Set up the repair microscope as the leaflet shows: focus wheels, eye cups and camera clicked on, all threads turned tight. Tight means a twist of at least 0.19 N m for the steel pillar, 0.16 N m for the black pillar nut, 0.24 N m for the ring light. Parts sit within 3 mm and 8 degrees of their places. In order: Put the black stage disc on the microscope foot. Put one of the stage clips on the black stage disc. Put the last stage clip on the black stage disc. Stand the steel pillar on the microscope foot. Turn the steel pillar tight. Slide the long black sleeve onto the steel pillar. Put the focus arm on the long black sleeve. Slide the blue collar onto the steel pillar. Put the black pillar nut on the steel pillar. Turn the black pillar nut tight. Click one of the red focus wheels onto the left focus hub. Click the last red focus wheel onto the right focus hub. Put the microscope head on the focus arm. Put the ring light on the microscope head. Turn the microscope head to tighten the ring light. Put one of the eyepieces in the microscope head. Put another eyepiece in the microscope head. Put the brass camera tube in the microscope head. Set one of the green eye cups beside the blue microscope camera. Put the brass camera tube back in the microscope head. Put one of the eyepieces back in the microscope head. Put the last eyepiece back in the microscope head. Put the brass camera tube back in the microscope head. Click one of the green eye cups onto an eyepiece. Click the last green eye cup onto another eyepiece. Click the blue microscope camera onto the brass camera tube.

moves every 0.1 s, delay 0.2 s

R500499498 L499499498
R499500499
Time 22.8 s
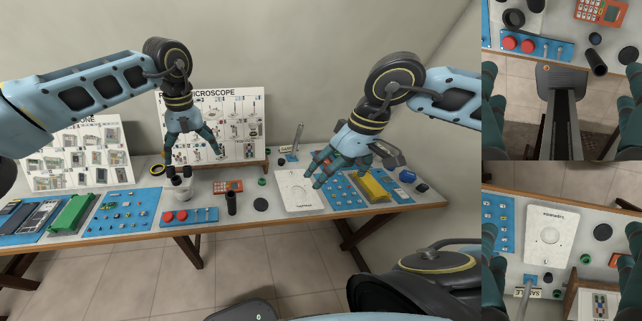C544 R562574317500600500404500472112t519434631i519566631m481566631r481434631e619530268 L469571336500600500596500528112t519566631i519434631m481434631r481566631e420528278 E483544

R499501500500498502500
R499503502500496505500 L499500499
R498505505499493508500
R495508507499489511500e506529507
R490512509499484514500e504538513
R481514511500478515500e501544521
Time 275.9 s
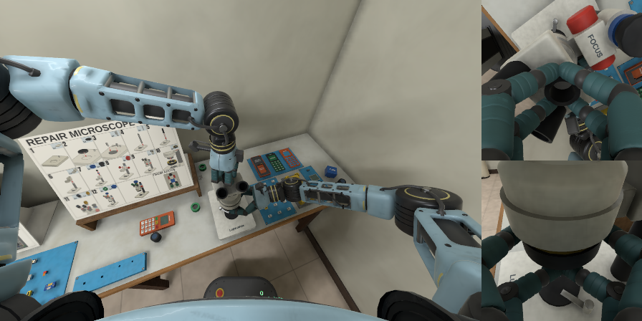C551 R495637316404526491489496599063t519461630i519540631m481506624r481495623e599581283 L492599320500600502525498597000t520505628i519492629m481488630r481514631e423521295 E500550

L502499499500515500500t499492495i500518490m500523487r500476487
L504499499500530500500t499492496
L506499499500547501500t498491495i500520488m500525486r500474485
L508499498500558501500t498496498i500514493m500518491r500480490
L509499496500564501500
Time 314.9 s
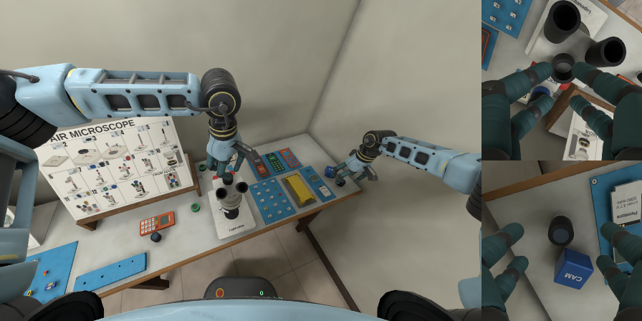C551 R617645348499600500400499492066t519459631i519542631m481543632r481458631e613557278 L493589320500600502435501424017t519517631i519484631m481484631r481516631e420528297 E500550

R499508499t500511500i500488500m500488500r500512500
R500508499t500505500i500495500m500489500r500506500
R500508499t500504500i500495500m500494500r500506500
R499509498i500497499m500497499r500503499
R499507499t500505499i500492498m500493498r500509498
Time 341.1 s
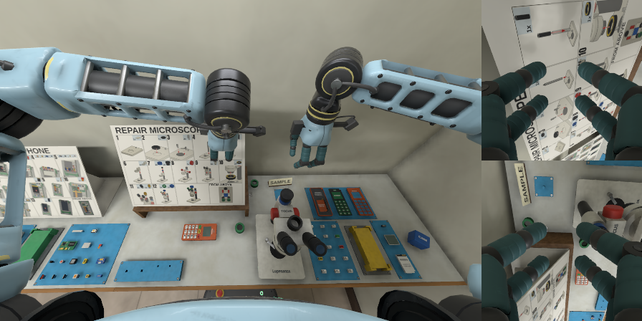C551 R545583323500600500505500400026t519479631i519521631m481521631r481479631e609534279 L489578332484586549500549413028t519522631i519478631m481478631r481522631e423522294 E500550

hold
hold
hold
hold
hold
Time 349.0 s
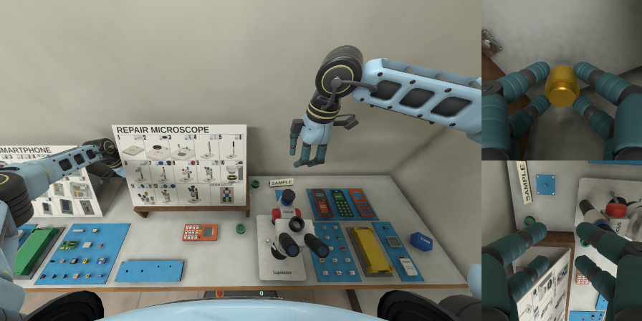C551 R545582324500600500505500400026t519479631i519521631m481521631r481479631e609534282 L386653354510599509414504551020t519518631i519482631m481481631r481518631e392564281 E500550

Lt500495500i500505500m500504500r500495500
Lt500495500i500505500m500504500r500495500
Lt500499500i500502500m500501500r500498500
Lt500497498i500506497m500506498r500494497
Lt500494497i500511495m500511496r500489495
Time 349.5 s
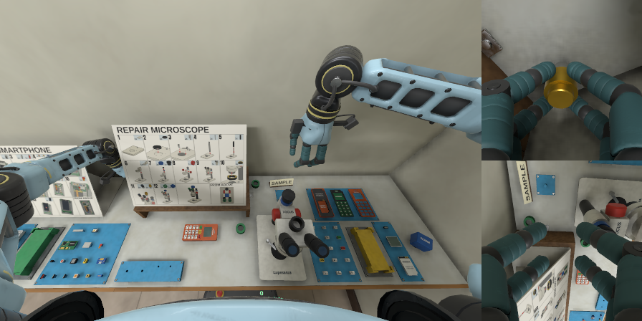C551 R545582324500600500505500400026t519479631i519521631m481521631r481479631e609534282 L386653354510599509414504551009t519512631i519487632m481485631r481513632e392564281 E500550

R500501499 Lt500493496i500512494m500513494r500487494
R498509503500500501500 Lm500511495
R494520508500500502500 L501497499m500510496
R489536515500501503500 L500488498t499495498i500510496
R484549521500501505500 L499475497
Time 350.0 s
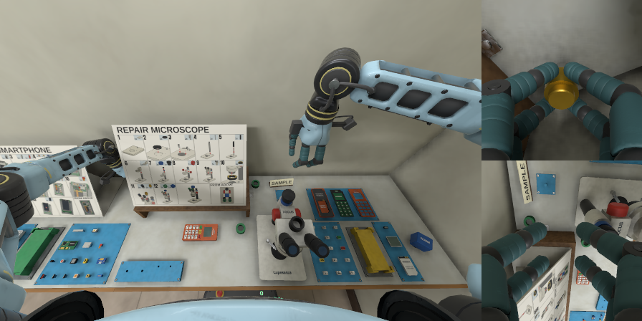C550 R544584324500600500505500400026t519479631i519521631m481521631r481479631e608534282 L386653354510599509414504551004t519509629i519490630m481488630r481511631e392564281 E500550

R481559526501501507500 L496456495
R479563527501502509500e482526519 L495440493
R479565528501502510500 L494427491
R479565528501502510500 L494421491
R479567527501502510500 L494419491
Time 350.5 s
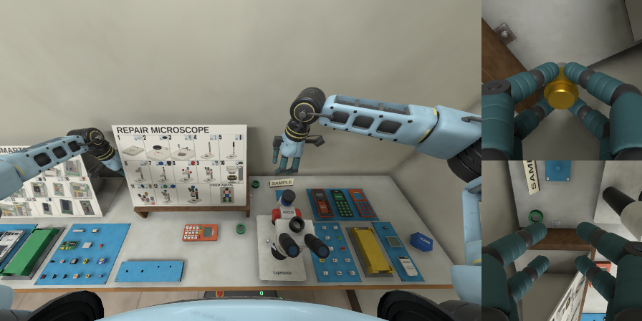C551 R536608335491600499503499400026t519479631i519521631m481521631r481479631e603543289 L385637353509599510414503550004t519509629i519490630m481488630r481511631e387557276 E500550

R479567527501502510500 L495419490499500500500
R480566524501502509500 L499420486498500501500
R481563520502502507500 L507423480496500503500
R485552512502501505500 L521433469495500504500
R489539506502501504500 L535445458494500505500
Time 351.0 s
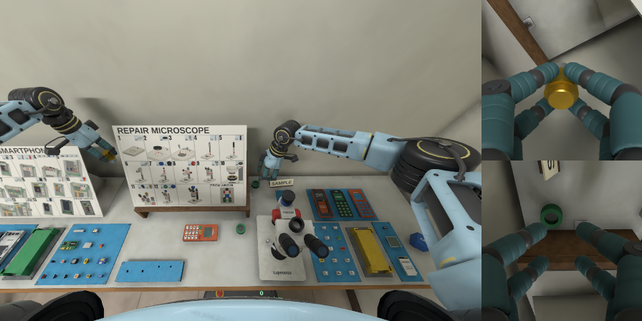C551 R526638347477597498500498400026t519479631i519521631m481521631r481479631e592559295 L383603348508599509414503550003t519509629i519490630m481488630r481511631e381547267 E500550

R494522502 L546461449494500505500
L550478447494500505500
L540510459
L525538474496501501500
L512549488
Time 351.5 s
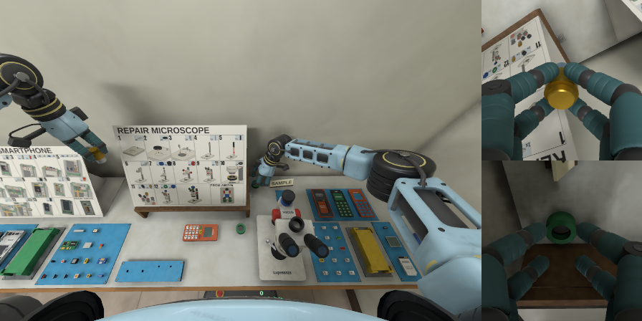C550 R522651350473596500499500400026t519479631i519521631m481521631r481479631e584569297 L398584329500600503413499550003t519509629i519490630m481488630r481511631e377544257 E500550

L505542495
L502525497
Lt500496499
hold
hold
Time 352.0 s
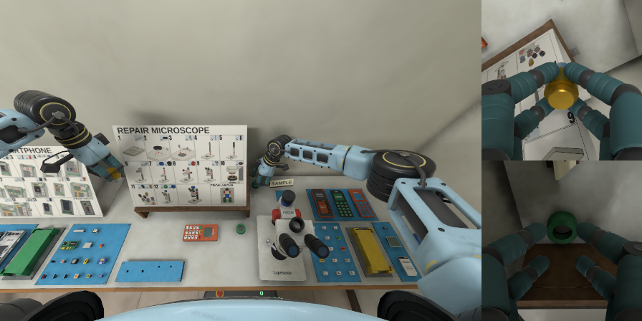C551 R522651350473596500499500400026t519479631i519521631m481521631r481479631e585569297 L403601325500600500414500551003t519509629i519490630m481488630r481511631e376548253 E500550

hold
hold
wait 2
R502499499
hold
R502499499
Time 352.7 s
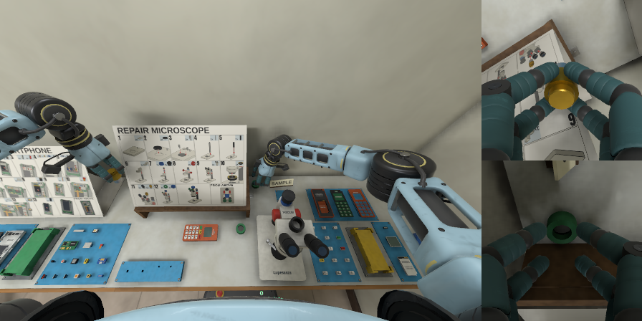C551 R522651350473596500499500400026t519479631i519521631m481521631r481479631e585569297 L402601325500600500414500551004t519509630i519490630m481488630r481511631e376548253 E500550

hold
hold
R500504498t500496500i500504500m500504500r500496500
R500508498
R498514498
R497517498
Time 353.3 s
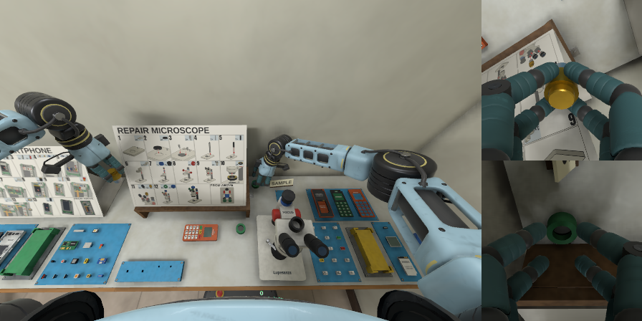C551 R522651350473596500499500400027t519478631i519522631m481522631r481478631e585569297 L402601325500600500414500551004t519509630i519490630m481488630r481511631e376548253 E500550

R497516498
R498511498
R499506498
hold
hold
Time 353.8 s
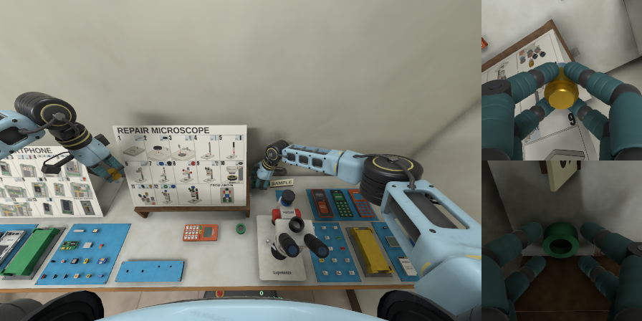C551 R521657350473596500499500400034t519475631i519525631m481525631r481475631e582572297 L402601325500600500414500551004t519509630i519490630m481488630r481511631e376548253 E500550

hold
Rt500505500i500495500m500495500r500505500
hold
Rt500505500i500495500m500495500r500505500 Lr501487494
Rt500505500i500495500m500495500r500505500
Rt500505500i500495500m500495500r500505500
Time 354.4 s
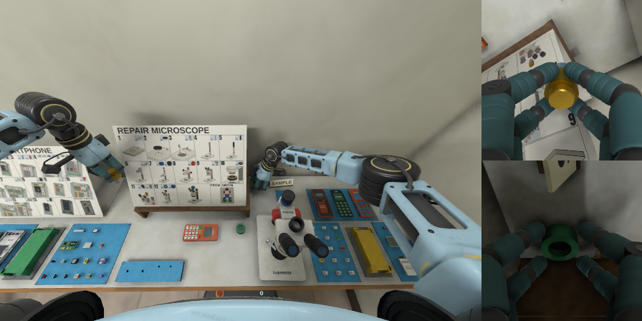C551 R521658350473596500499500400027t519479631i519522631m481522631r481478631e581573297 L402601325500600500414500551004t519509630i519490630m481488630r481511631e376548253 E500550

Rt500505500i500495500m500495500r500505500
Rt500505500i500495500m500495500r500505500
Rt500501500i500499500m500495500r500500499
Rm500495500r500499500
Ri500500499m500494499
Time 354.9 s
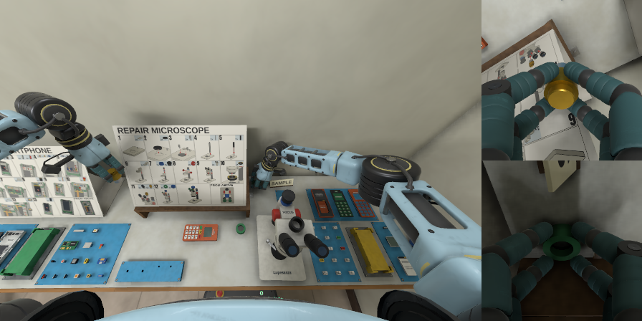C550 R521658350473596500499500400016t519485631i519516632m481516631r481484631e581572297 L402601325500600500414500551004t519509630i519490630m481488630r481511630e376548253 E500550

Rm500493499
hold
Rm500493500
Rm500493499
Rm500492498
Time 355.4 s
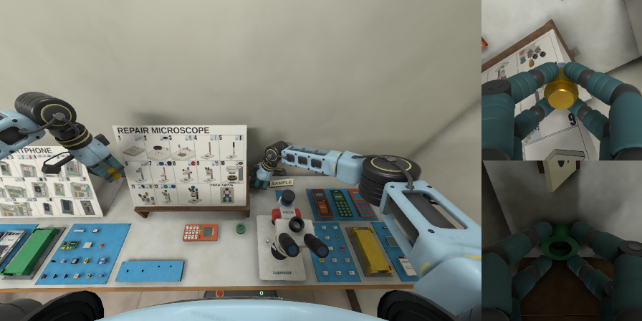C550 R521658350473596500499500400017t519484632i519516631m481513632r481482632e581572297 L402601325500600500414500551004t519509630i519490630m481488630r481511630e376548253 E500550

Rt500505498i500495498m500492496r500507497
Rt500508497i500491497m500489495r500511496 L503499499
L511496499500503500500e502495504
R502498499m500489496 L523492499500508499500e503493509
R504490499t499507498i500492497m500490496r500507498 L541486500500518498500e505490516
R508478499t499507498i500491497m500490496r500507498 L556482500500527497500
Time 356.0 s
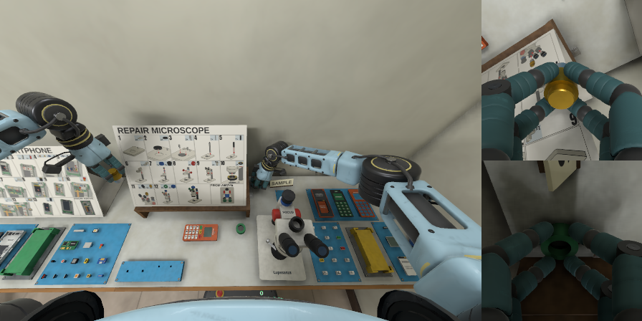C550 R521658350473596500499500400013t519485631i519514630m481509631r481487629e582572297 L404601325500600500414500551004t519509630i519490630m481488630r481511630e376548253 E500550

R516461499500500498500t499508497i500490496m500489495r500508497 L564479499501535496500
R526448497500500497500t499509497i500489496m500488494r500509496e526469498 L566479498501540495500
R537441495500500495500t499510496i500489495m500487493r500510495e532462494 L566479498502543494500
R546440493499499493500t499511496i500488495m500486493r500511495e534464489 L565479498502543494500
R553443492499499491500t498512495i500487494m500486492r500512494e533467485 L566478499502541494500t499496499i501509497m501510496r501488495
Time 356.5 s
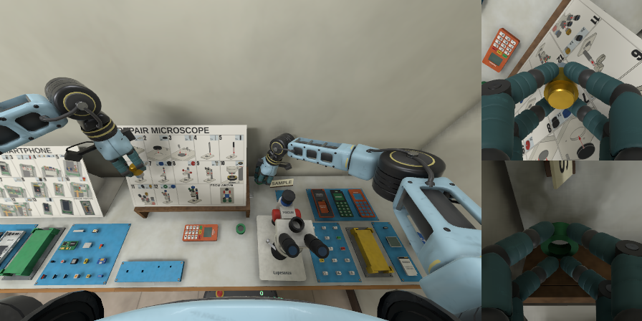C551 R526647349475597501499500400010t520486631i519512630m481506630r481489629e588566296 L426594325504600499442503581004t519509630i519490630m481488630r481511630e380543262 E500550

R557445492499500490500i500485494m500485492r500513494 L565479499502537494500
R559446492499500489500t498513494i500484493m500484491r500514493 L556482499502528495500i501509496m501510496r501488494
R559447491499500489500t498514494i500483492m500483490r500515492 L542487499502518496500
R557448491499500490500 L524492499
R554451491499500491500 L510496499501504498500
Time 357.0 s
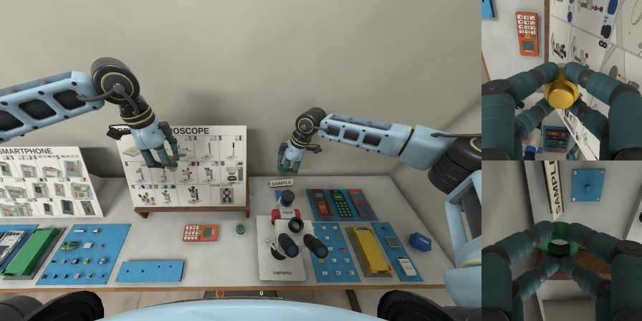C551 R548622347487599501499501400010t520486631i519512630m481505630r481490629e603551289 L454585324511599498497503600004t519509630i519490630m481488630r481511630e389537277 E500550

R544459492499500493500
R533470494499500495500
R519483496
R509492498
Rt498510496i500488495m500489494r500509496
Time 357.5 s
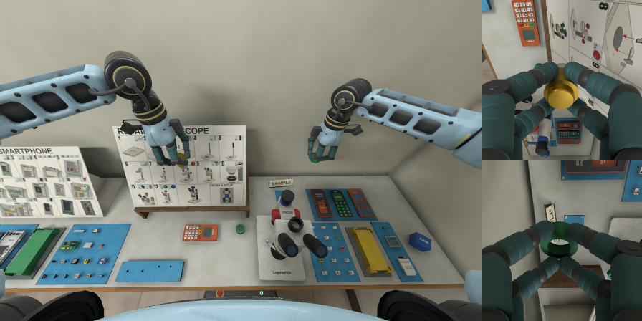C550 R570603344499600500499500400010t521486631i519512630m481504629r481490629e613544279 L460583325513599498506501600004t519509630i519490630m481488630r481511630e391536280 E500550

hold
hold
hold
hold
L499500498
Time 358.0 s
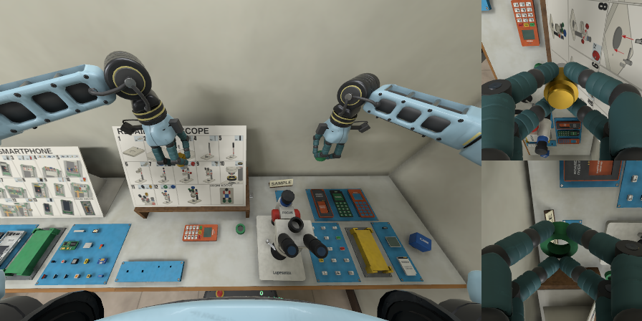C551 R572601343500600500499500400010t521486631i519512630m481504630r481490629e613543278 L460583325513599498506501600004t519509630i519490630m481488630r481511630e391536280 E500550

hold
Lt499496498i501510496m501510496r501488495
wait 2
B497498500
B489493500
B478486501
B467479501
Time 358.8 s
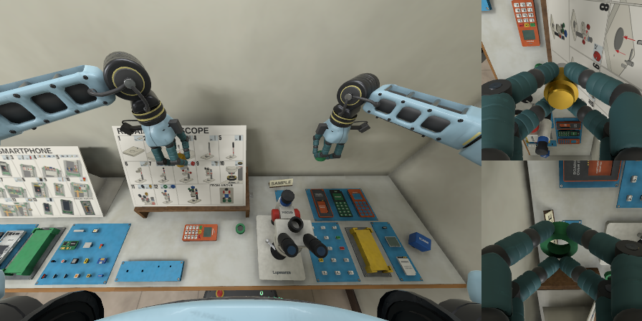C551 R572601343500600499499499400010t521486631i519512630m481504630r481490629e614543278 L460584324513599498506502600004t519509630i519490630m481488630r481511630e391536279 E500550

B458473501
B452468502
B449466502
B449467502
B452469501
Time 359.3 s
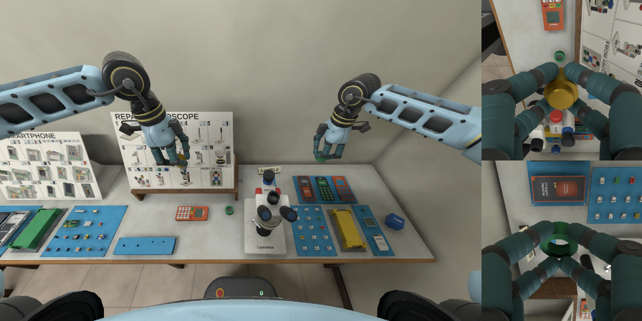C550 R572600343500600500499500400010t521486631i519512630m481504630r481490629e612543281 L460583324513599498506501600004t519509630i519490630m481488630r481511630e389536283 E500550

B458472501
B466477501
R498500501 B475484501
B487492501
hold
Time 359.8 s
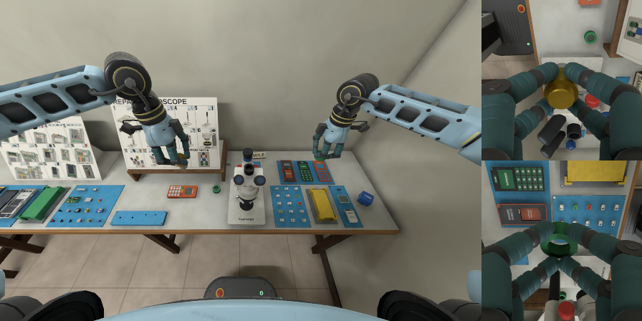C550 R572601344500600500499500400010t521486631i519512630m481504630r481490629e611543281 L459583325513599498506501600004t519509630i519490630m481488630r481511630e389536283 E500550

hold
hold
hold
hold
hold
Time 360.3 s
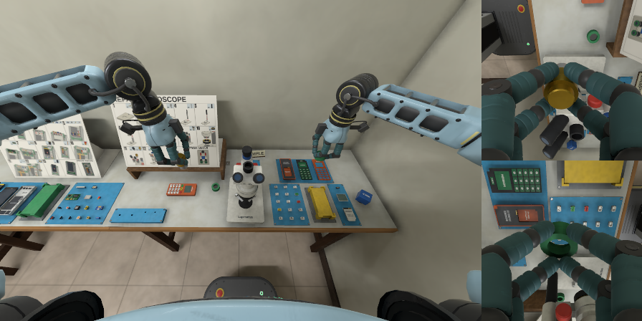C551 R572601343500600499499499400010t521486631i519512630m481504630r481490629e614543278 L460584324513599498506502600004t519509630i519490630m481488630r481511630e392536279 E500550

hold
hold
hold
hold
hold
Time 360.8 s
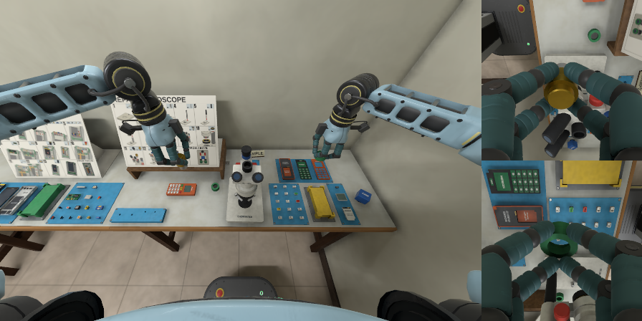C551 R572601343500600500499500400010t521486631i519512630m481504630r481490629e613543278 L459584324513599498506501600004t519509630i519490630m481488630r481511630e391536280 E500550

hold
L511498500
L525497503
L545495506
L562493508
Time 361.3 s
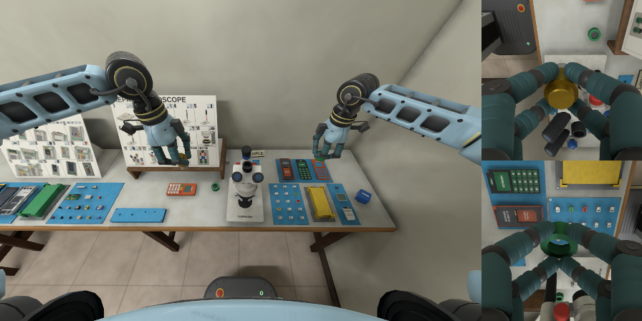C550 R572601343500600500499500400010t521486631i519512630m481504630r481490629e613543279 L462583325513599498506501600004t519509630i519490630m481488630r481511630e392536281 E500550

L573492509
L578493509
L577500509i501510495m501510496r501489495e566492530
L572507508
L553517505
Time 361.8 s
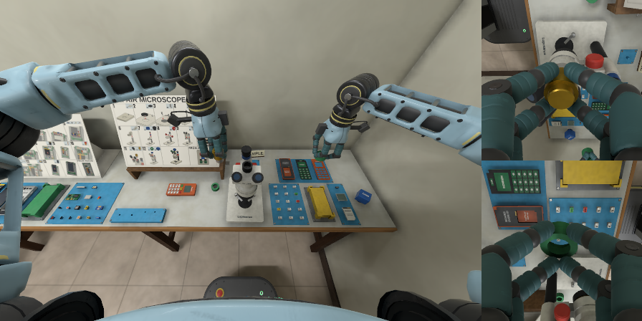C551 R572601343500600500499500400010t521486631i519512630m481504630r481490629e613543278 L490581329512599497506502600004t519509630i519490630m481488630r481511630e411531295 E500550

L532522503
L512517501
L502508500
hold
hold
